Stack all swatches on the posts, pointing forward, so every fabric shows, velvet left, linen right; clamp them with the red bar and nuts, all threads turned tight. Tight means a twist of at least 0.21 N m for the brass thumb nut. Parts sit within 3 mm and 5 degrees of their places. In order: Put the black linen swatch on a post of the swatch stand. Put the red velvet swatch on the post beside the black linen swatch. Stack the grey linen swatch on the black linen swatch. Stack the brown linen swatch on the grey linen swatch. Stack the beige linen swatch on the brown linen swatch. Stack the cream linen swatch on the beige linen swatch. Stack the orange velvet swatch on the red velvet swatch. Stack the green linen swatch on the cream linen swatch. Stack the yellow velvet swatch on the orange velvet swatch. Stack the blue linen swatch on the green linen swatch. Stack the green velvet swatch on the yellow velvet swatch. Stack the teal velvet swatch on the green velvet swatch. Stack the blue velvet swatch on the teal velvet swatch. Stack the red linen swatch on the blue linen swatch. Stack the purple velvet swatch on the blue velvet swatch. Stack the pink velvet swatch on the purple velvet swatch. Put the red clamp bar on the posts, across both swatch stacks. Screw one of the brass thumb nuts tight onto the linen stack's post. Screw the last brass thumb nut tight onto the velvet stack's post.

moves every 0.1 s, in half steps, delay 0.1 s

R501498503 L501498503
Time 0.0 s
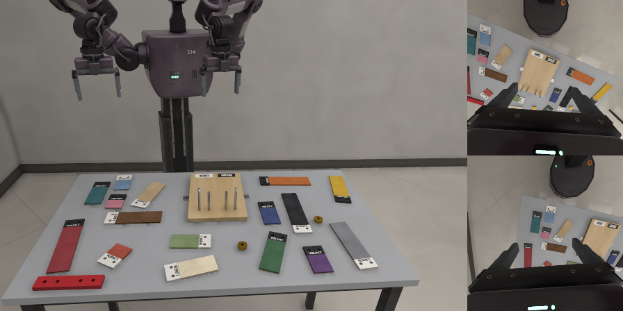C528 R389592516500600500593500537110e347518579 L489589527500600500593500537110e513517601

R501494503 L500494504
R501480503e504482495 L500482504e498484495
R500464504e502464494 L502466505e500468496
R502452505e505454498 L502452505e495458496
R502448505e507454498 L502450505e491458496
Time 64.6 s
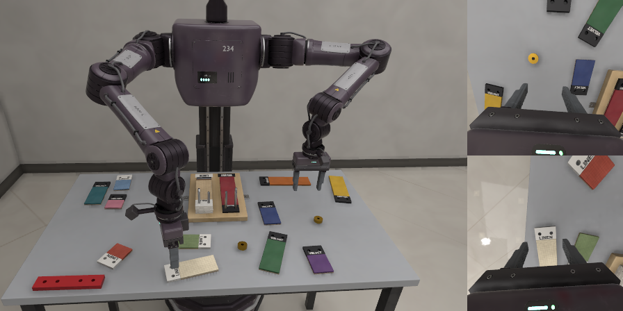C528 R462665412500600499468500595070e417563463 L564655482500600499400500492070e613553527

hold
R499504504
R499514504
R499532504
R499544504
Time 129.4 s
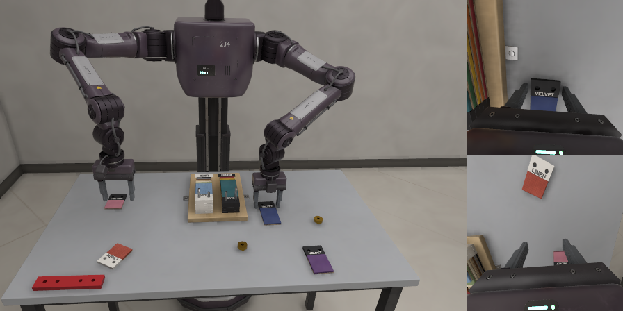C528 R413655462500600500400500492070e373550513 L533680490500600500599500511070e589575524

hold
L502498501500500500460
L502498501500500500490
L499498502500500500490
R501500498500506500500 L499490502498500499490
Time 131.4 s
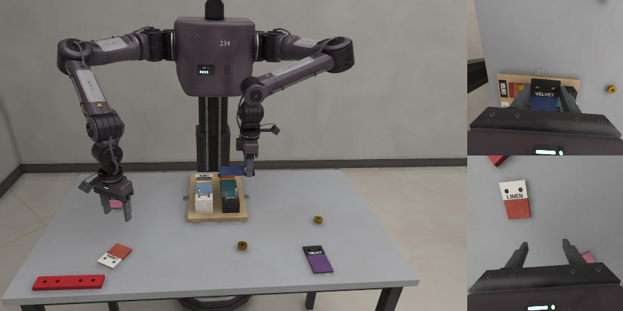C528 R413665453500600500409500541070e379556507 L513650502500600500487500401057e577549512

L460498528500606500500e461496479
L462500526500606500500
L465500525500600500500
L466500521499592502500
L474500518499574502500
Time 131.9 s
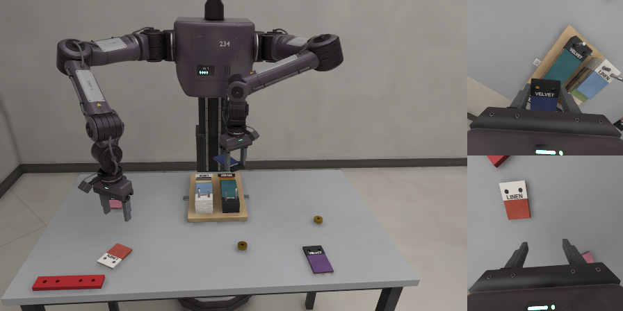C528 R413665453500600500409500541070e379556507 L502650508500600500410500456057e566547507

L482500514500554500500
L490500509500532500500
L496500505500514500500
hold
hold
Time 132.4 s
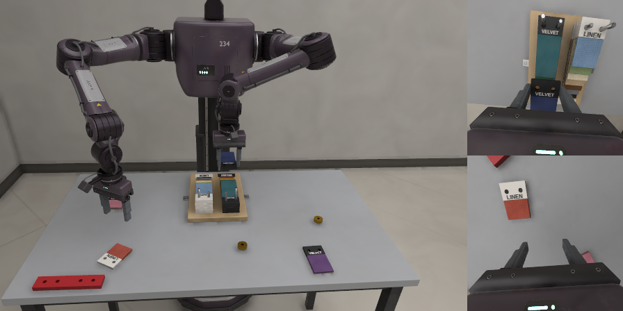C528 R413665453500600500409500541070e379557507 L497650510500600500400500491057e562546506

hold
B505500500
B515499500
L503500499500502500500 B525499500
B533499500
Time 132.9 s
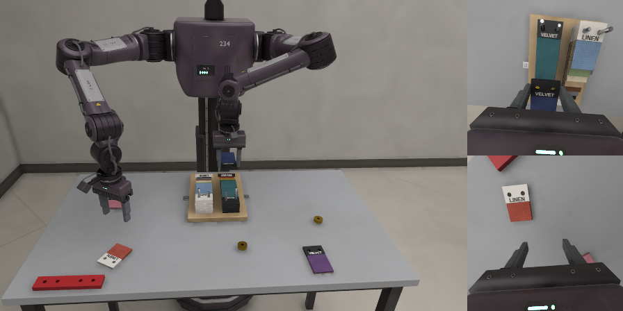C528 R413664449500600500409500541070e379557501 L498650506500600499400500492057e562546500

B539498500
B541498499
B540498499
B536498500
L501496509 B529498500
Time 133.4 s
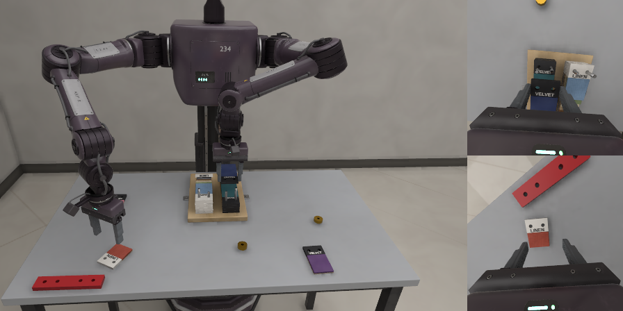C528 R414665426500600501409500541070e380556480 L499651483500600500400500492057e563546479

B520499500
B511500500
hold
hold
hold
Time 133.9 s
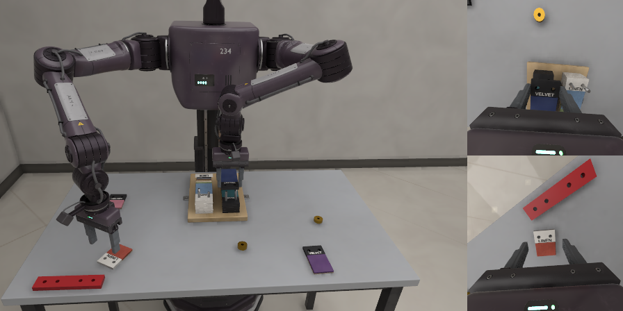C528 R415665421500600500409500541070e380556475 L499650478500600500400500492057e563546473

hold
hold
hold
hold
hold
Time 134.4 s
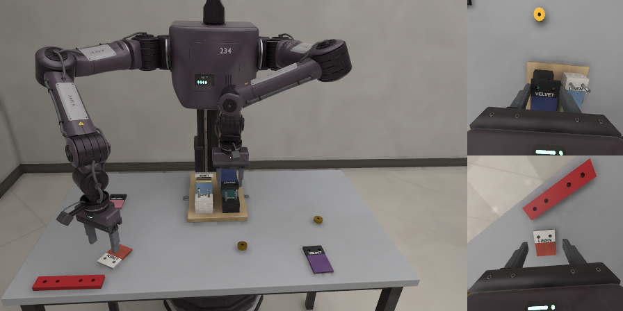C528 R415665421500600501409500541070e380557475 L499651477500600500400500492057e563546473

hold
L502500505
L504500506
L507500509
L507502509
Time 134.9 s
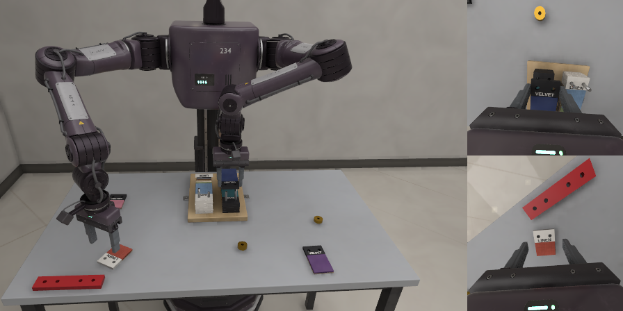C528 R414665421500600500409500541070e380557475 L499651479500600500400500492057e564546473

L507502509
hold
L502498505
hold
hold
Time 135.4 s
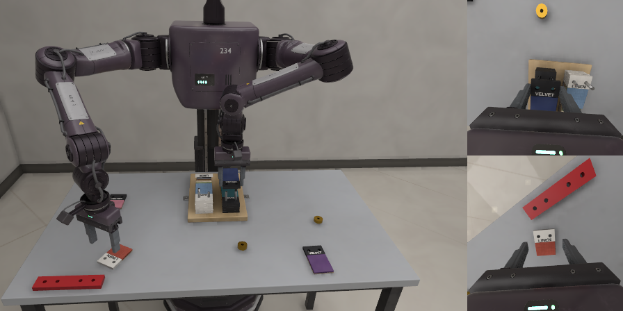C528 R415665421500600500409500541070e380557475 L500651480500600500400500492057e564547473

hold
L502502501
L503504499500498500500
L502504501
L502506501
L501508503
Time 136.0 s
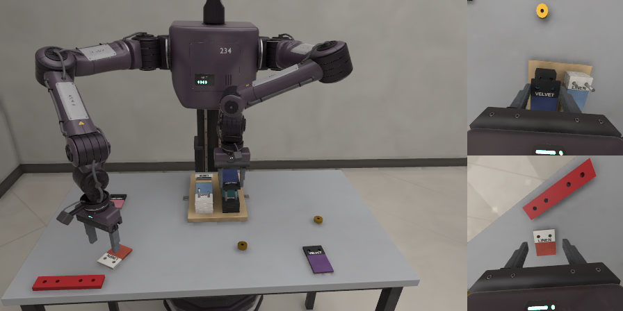C528 R415665421500600500409500541070e380557475 L500652479500600500400500491057e564547473

L501510503
L501510503
L502512501
R503498503 L501514503
R504498506 L503514503
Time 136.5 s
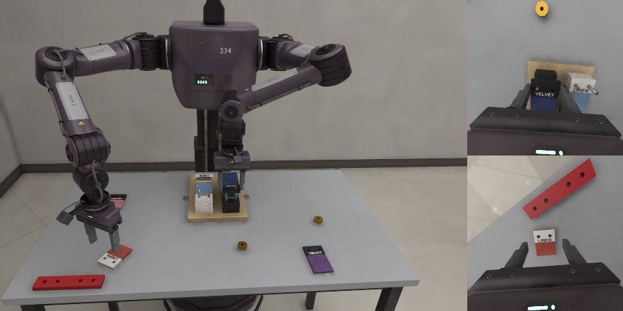C528 R415665421500600500409500541070e380557475 L500656479500600500400500491057e563550473

R507502509 L503516503
R508508512 L501518503
R507524509 L501522503
R504542506 L501524503
R501552503 L502522501
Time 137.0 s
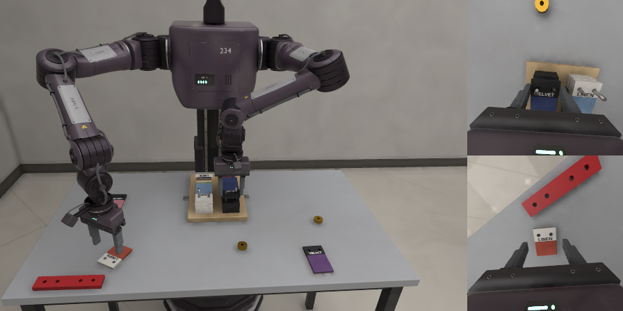C528 R416671423500600500409500542070e381559474 L500661479500600500400500491057e562554472

R501552503 L502520501
R501538503 L501514503
R503520503 L501508503499500502500
R501506503
hold
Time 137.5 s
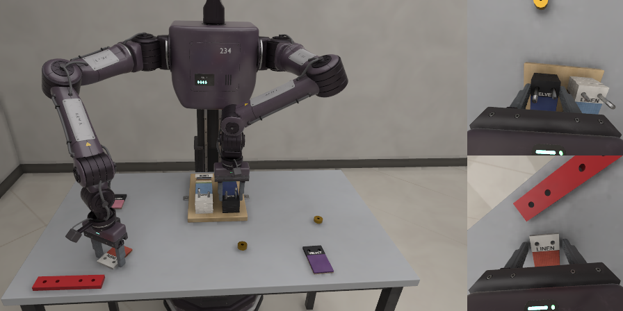C528 R416680423500600501409500541070e384564472 L500665479500600500400500491057e562556472

R501498503
hold
R501498503498500499460 L501500503500500500513
R501498503498500499460
R501496503499500502460
hold
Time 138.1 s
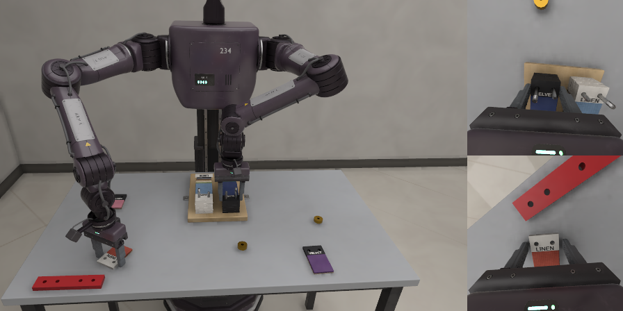C528 R416680423500600500409500541066e383564473 L500665479500600500400500491057e562556472

R504498501500500500460
R501498503500500500490
R501498503500500500490 L502498501
R501490503500500500490 L502488501
R501476503 L501474503
R505444504500498500500 L501450503
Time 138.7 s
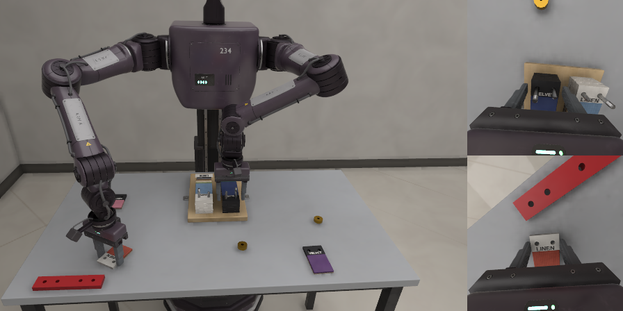C528 R416678423500600500409500541057e383563473 L500663479500600500400500491070e563555472

R511412511 L503432503e512452507
R525392524500494500500 L506442502500496500500
R541390539500490500500e484446515 L509462499500490500500
R562406556502486501500 L519482490500476500500
R582430572502482501500 L531496480500458500500
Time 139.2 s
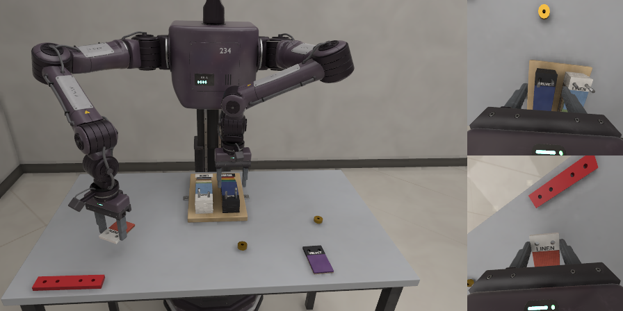C528 R422654429500600499407501536057e377550478 L501650478500600500401500486070e567546474

R593462582502478501500 L548502469500434500500
R600486587502478501500 L560500461500416500500
R603496590500478500500 L569498453500402500500e558508533
R601500589500476500500e558498460 L574498451500396500500e557506535
R598500591502476501500 L574498451500394500500e554510538
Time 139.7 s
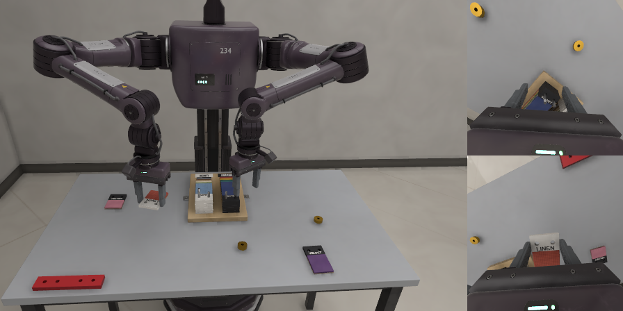C528 R448647451500600499401500516057e385549471 L516650468500600500437500422070e583549482

R599500589500478500500 L575500449500392500500e547512535
R594500585501478498500 L575500449500392500500e539512532
R584498577501480498500 L572498450500394500500e534512530
R567500562500484500500e583492474 L572500450500394500500e526514523
R547502546500488500500e569482481 L573498448500392500500e518512522
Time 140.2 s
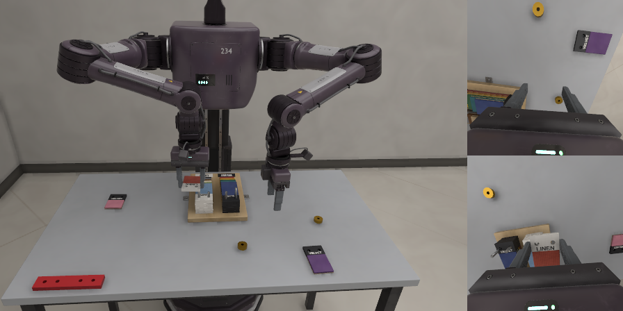C528 R473647473500600499400500496057e408549461 L537650454499600500534500406070e594552492

R526508527e540492491 L570498450500392500500e516510515
R510514512501498498500 L570500451501394498500e511516511
R500512504 L565500452501400498500e505514504
R497512501 L559504456500408500500e502510501
R499510502 L547520466498426499500
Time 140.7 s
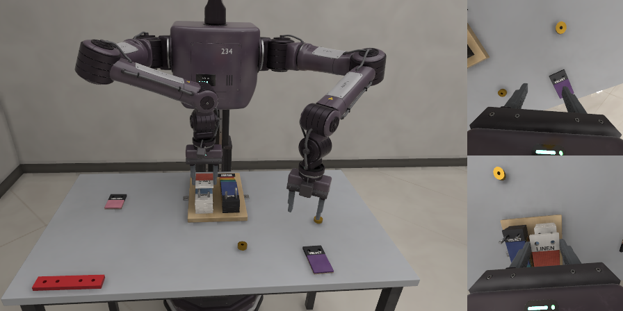C528 R478650478500600500400500492057e414549460 L556651440499600501597501477070e597555495

L534540477499448497500
L519554488501468498500
L508556495498486499500
L500540500498496499500
R497500503 L497520501
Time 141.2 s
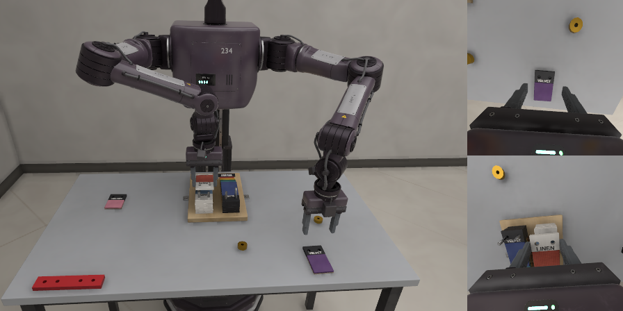C528 R478651478500600499400500492057e415550459 L564663435500600500599500513070e595562493

L497506501
hold
hold
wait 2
R497498501
R495500502 L495498502
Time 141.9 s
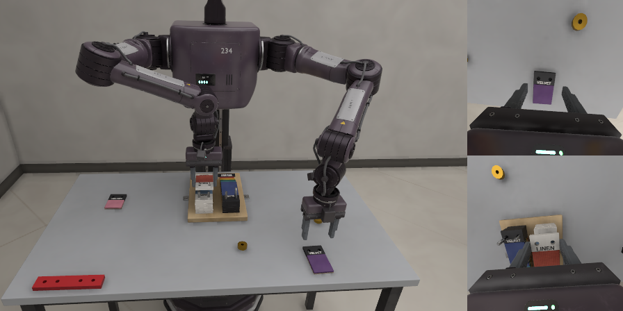C528 R478651478500600499400500492057e415550459 L564665435500600500599500513070e595562493

R495500502
hold
R497498501
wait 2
R497500501
R495502502502498501500
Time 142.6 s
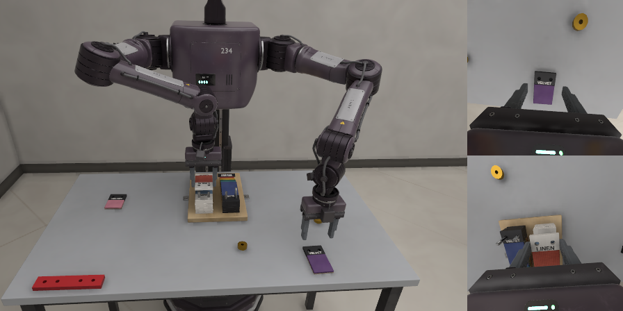C528 R478651478500600499400500492057e414550460 L563665435500600500599500513070e595562493

R497504503
R497504501500500500500
R497508501
R499510504
R499512504
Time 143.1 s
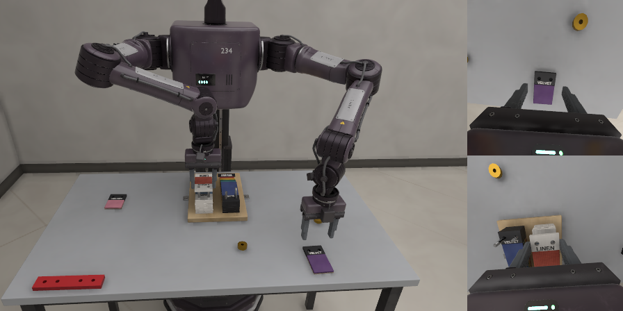C528 R477653478500600500400500491057e415551459 L563665435500600500599500513070e595562493

R497512501
R497514501 L497504501
R497514501 L497512501
R499516502 L497530501
R497522501 L498544499
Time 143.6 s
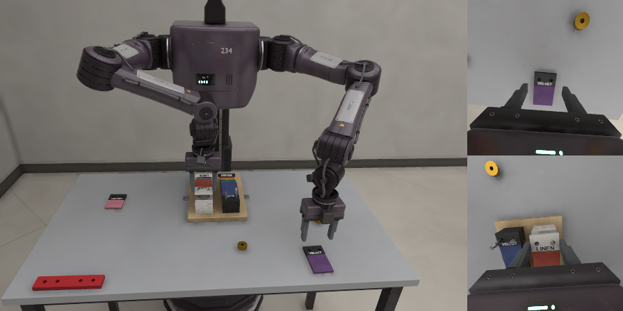C528 R477656478499600500400499491058e415553459 L563669435500600500599500513070e594564492

R499526502 L499550497
R497524501 L498548499e482520487
R497514501 L497534501
R497506501 L497516503
L499506504
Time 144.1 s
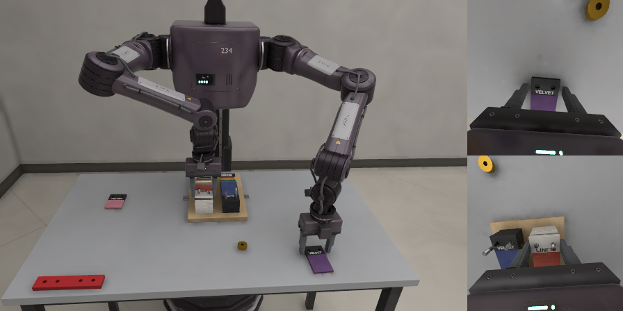C528 R477661478500600501400500491057e416556459 L563680434500600500599500513070e591569490

hold
L497498501
hold
hold
R497500501497500501500
R497502501
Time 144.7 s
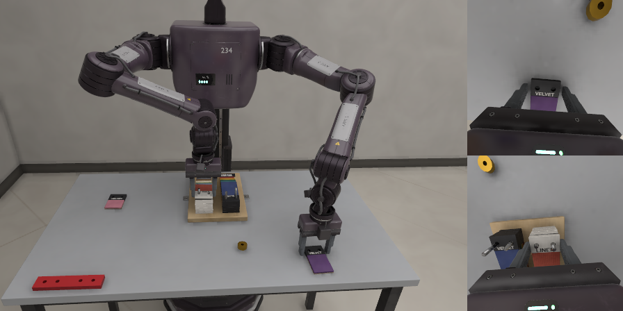C528 R477661478500600500400500491057e416556459 L563680434500600500599500513070e591569490

R497504501
hold
hold
R497502501497500501513 L499498502500500500460
L499498502500500500460
L497498501500500500460
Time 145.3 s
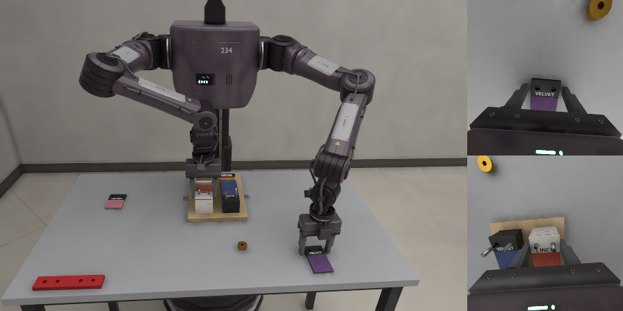C528 R478661478500600500400500491057e416556459 L563680434500600500599500513070e591569490

hold
L497498501500500500460
L499498502500500500490
R499496502 L499496502500500500490
R499488504 L499488504500500500490
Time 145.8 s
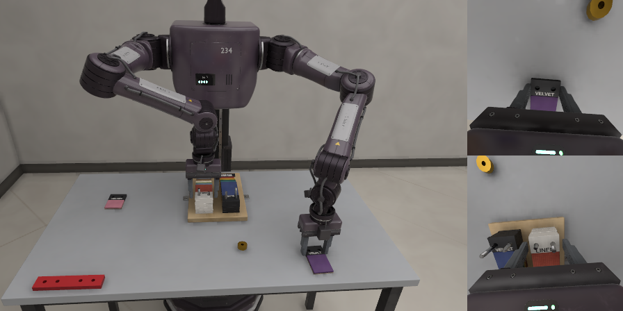C528 R477662478499600499400499491070e417557459 L563680434500600500599500513057e591569490

R497478503 L497474503
R497462503 L496444505500502500500
R495448502500504500500 L493414508500510500500
R489456500500512500500 L482394514500526500500e517446511
R477472498500522500500 L469390525501542498500
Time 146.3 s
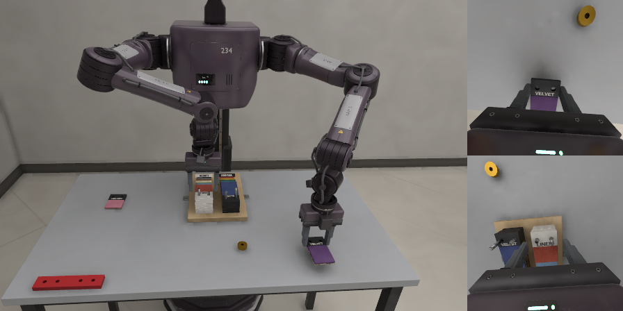C528 R477653478499600499400499494070e414551460 L562665435499600500600501507057e595560493

R455486494501540498500 L452406535501564498500
R435496490501560498500e428500522 L438430545500586500500
R419500489500578500500e416500530 L430462550501598498500
R411498492498592499500e403504542 L426484553501604498500
R405500496498598499500e403508553 L424496555502608501500
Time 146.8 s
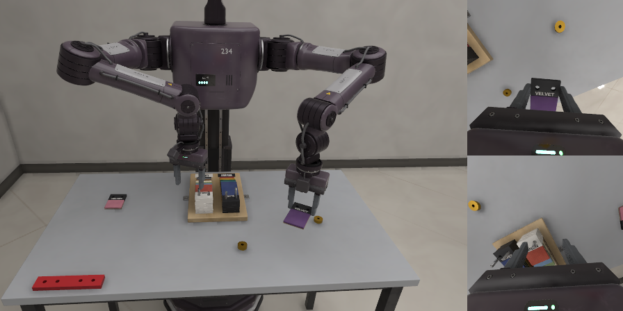C528 R462650475500600499411500546070e393551467 L547647445500600499578499438057e596551494

R405502503500600500500e403512564 L423498556502608501500
R407498510500600500500e405512575 L426500555500606500500
R409498515500600500500e413510583 L426498555500606500500
R411500520500600500500e419508596 L426498555500608500500
R412500524500600500500e427512603 L428500556500608500500
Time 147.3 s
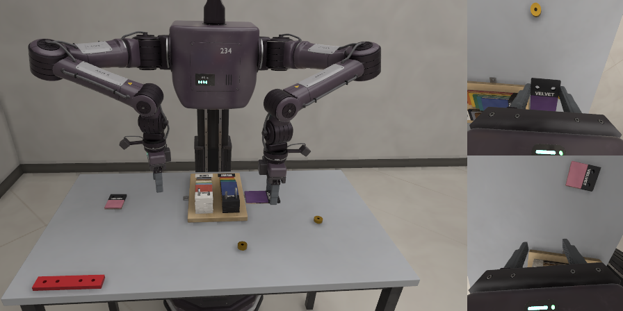C528 R436650477500600499487501599070e367553489 L526647460500600500487500401057e587548486

R413500531500600500500e437514615 L428500554499606502500
R415500538500600500500 L428498554499606502500
R419498544500600500500 L432498551500600500500e432486464
R422498548500598500500 L437498547500592500500e431486468
R425500551500594500500e489512641 L451500539500574500500e447492476
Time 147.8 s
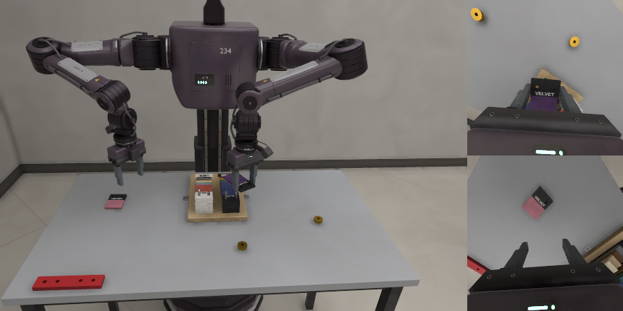C528 R413650486500600499574500568070e352559527 L507647474500600500410500457057e571545476

R433506552500586500500e502494625 L468504528499552502500e465498485
R449522545499568502500 L483508517501530503500
R464540533499548502500 L495512509502514501500
R478554519500528500500 L499514502
R490556509500514500500 L500514500
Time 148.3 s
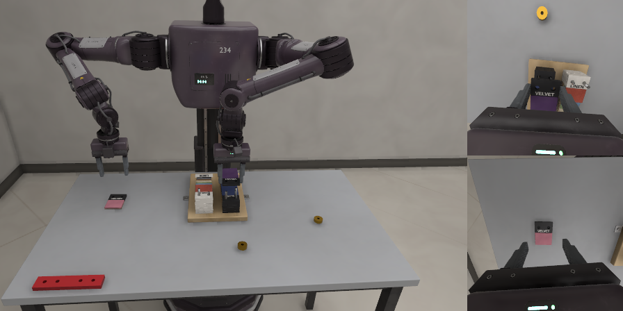C528 R398657497500600499600500509070e354557548 L500649479500600500400500491057e565546473

R497540503 L501510503
R501522503 L501504503
R503508503
hold
hold
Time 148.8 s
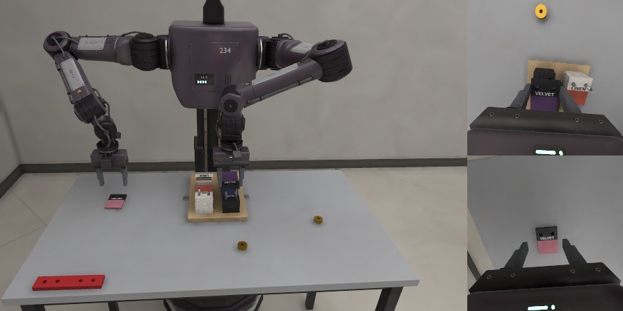C528 R397665497500600499600500506070e353557545 L499651479500600500400500491057e564547473

hold
hold
hold
R504498501 L504500501
R506498502 L506500502
hold
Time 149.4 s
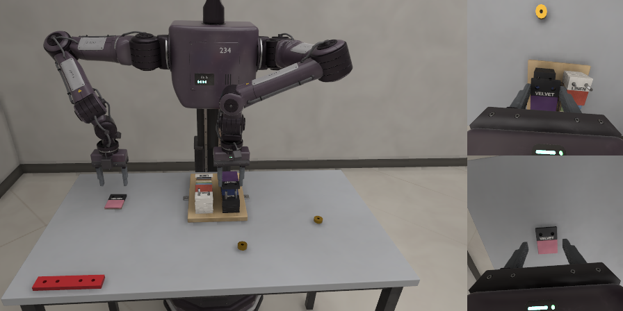C528 R397665497500600499600500506070e353557545 L500651479500600500400500491057e565547473

L503500503500502500500
hold
hold
L503500503
L504502506
L502504505
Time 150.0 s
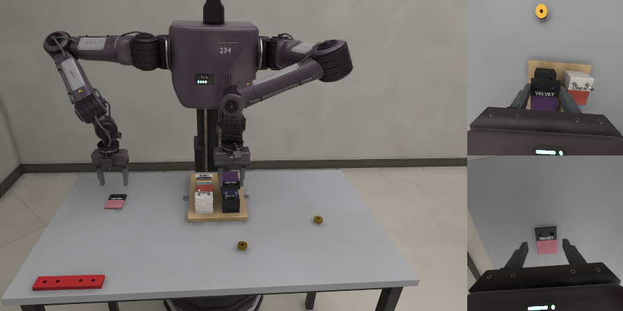C528 R397665497500600499600500506070e353557545 L500651479500600500400500492057e565547473

L501506503
L502508501498502499500
L502510501
L501508503499500502500
L501506503
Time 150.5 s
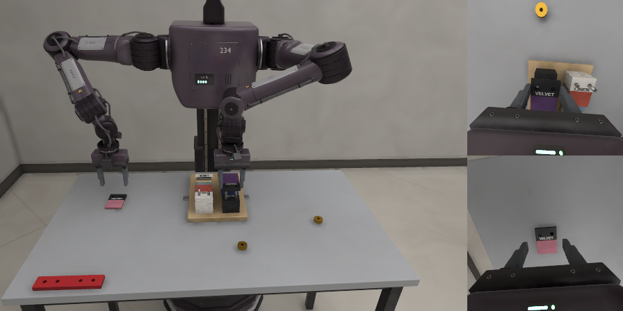C528 R397665497500600499600500506070e353557545 L500654479500600500400500493057e564548473

hold
hold
hold
L503504503
L504508501
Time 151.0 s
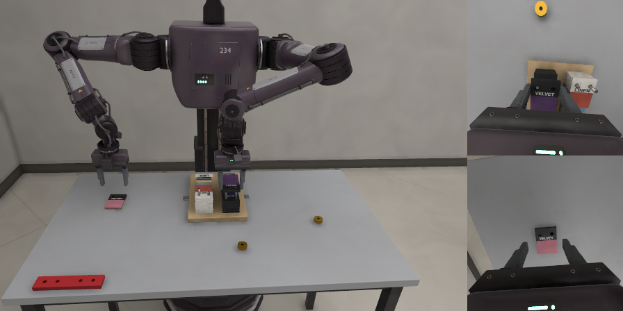C528 R397665497500600499600500506070e353557545 L500655479500600500400500493057e564549473

L502510501
L502512501
R502504501 L501514503
R504514500500502500500 L501516503
R504530500 L501518503
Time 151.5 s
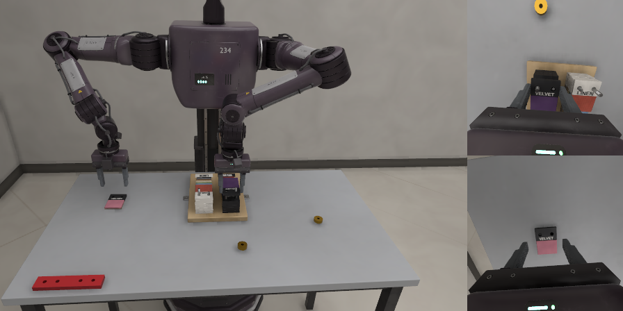C528 R397666497500600499600500505070e353557543 L500658479500600500400500493057e564552472

R503544499502500501500e494500442 L502518501
R502550501e496500437 L502516501
R504548501e499506446 L503514503
R504534501e501508464 L503510503
R501518503e502506477 L501506503
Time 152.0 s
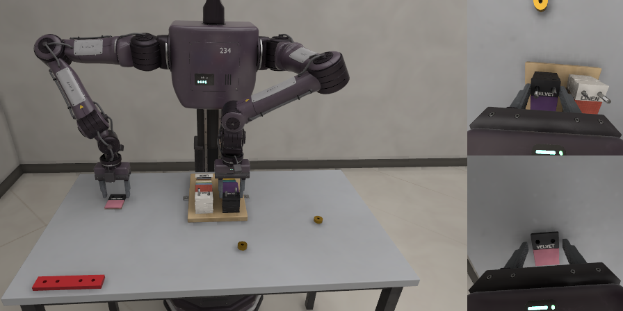C528 R398679496500600500600500505070e352558529 L500663479500600500400500493057e563555472

R501506503
L501500503500500500500
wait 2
R501498503500500500460 L501500503500500500513
R501498503500500500460
R501500503498500499460
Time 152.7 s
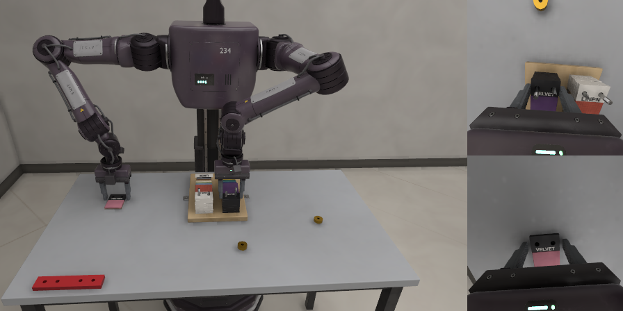C528 R398680497500600500600500505070e352558528 L500663479500600500400500493057e563555472

hold
R501498503500500500460
R502498501500500500490
R502496501500500500490 L502498501
R501490503500500500490 L502490501
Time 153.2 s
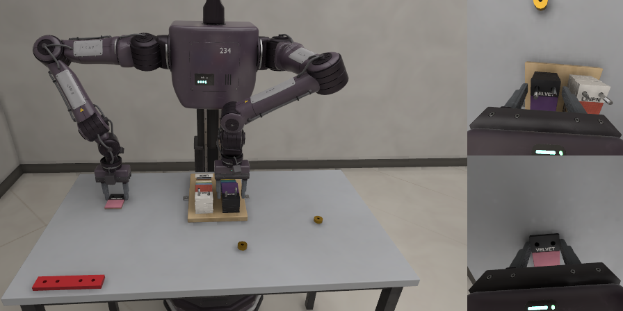C528 R398680497500600500600500505057e352558529 L500663479500600500400500493070e563555472

R502476501 L501478503
R506444500500498500500 L503456503
R512414496500492500500 L506440502
R528396487499476502500 L514448497e515462510
R547392477499456502500 L528470489
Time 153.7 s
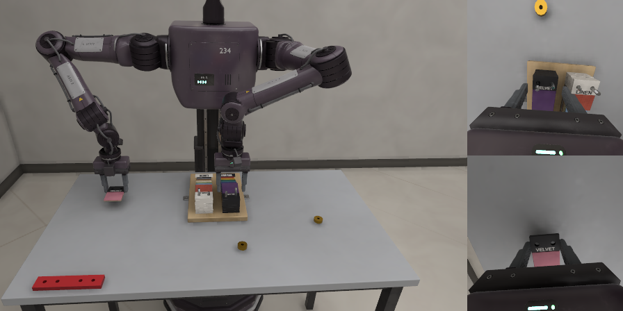C528 R399666496501600500599500510057e352555538 L501653479500600500400500493070e566547474

R570406462501434503500 L550488474
R591430451502416501500 L571496459
R608460447502402501500 L593500445
R616484452499394502500e554516317 L609500443
R622496461500392500500e575496323 L614498441
